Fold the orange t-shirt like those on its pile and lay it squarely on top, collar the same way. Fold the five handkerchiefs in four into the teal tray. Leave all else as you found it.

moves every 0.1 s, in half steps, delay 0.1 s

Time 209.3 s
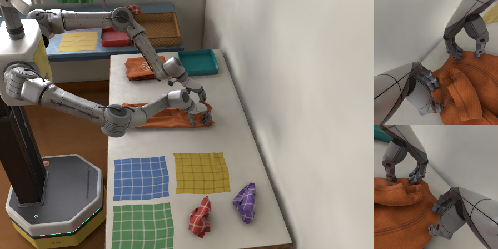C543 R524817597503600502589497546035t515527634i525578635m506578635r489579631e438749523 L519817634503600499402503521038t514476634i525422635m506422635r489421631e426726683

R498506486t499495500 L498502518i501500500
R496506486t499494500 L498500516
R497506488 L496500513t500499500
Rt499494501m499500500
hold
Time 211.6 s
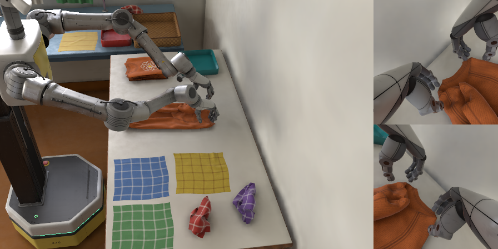C543 R532810595502600501592497539036t514525634i525577635m506577635r489577631e440745527 L529809633503600500401503513037t514476634i525423635m506423635r489423631e428724673

R515516504 L511520489
R508518501500502498500 L505522493
R500520502 L498524498
R498520500 L494522501
R496512500 L494514501
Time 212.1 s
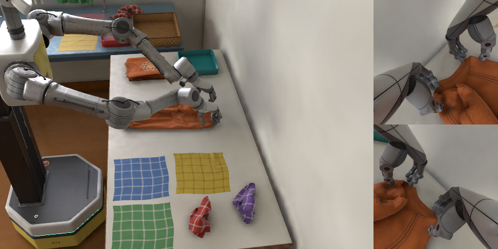C543 R536816596503600501592497538036t514525634i525577635m506577635r489577631e440749534 L532815631503600500401503513037t514476634i525423635m506423635r489423631e428733666

R496504500
R496498500
hold
hold
hold
L492498501
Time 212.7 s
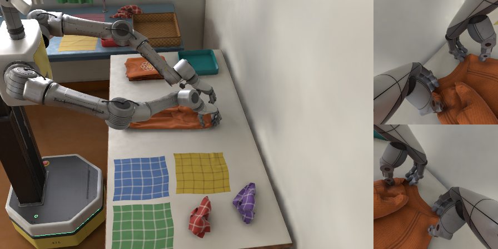C543 R536817596503600501592497538036t514524634i525577635m506577635r489577631e440749534 L532817631503600500401503513037t514476634i525423635m506423635r489423631e428734665

L490496501t500499500
hold
Rt500500499
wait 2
R496500500 L494498501t500501500
R496502500t500500501 L494502501
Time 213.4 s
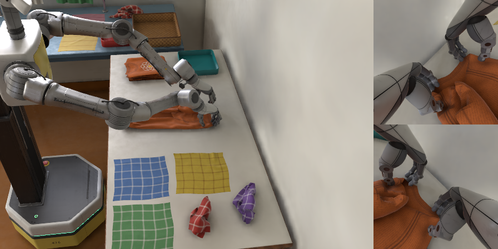C543 R536817596503600501592497538036t514524633i525577635m506577635r489577631e440749534 L532817631503600500401503513036t514475634i525423635m506423635r489423631e428733666

R496504500 L494504501
R496504500 L492504501
hold
L494504501
R498506500
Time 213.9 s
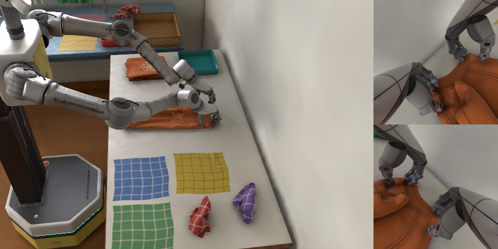C543 R536817596503600501592497538036t514525634i525577635m506577635r489577631e440750534 L532817631503600500401503513036t514475634i525423635m506423635r489423631e428734666

hold
hold
Rt500502500i500499500m500499500r500498500 Lt500500501i500502500m500501500r500501500
Rt501505500i500495500m500495500r500495500 Lt501497500i500505500m500504500r500505500
R496504500r500495500 Lt501496500i500505500
